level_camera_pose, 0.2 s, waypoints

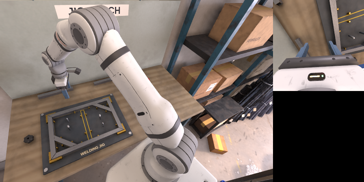R -328 586 502, 1 100 0, 25 0 -97, 71. Base. Camera 671, 8 73 68, 99 -12 0
R418647376501600500525500403071 B500500500

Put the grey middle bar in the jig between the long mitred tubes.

R404648379500600500540500408095
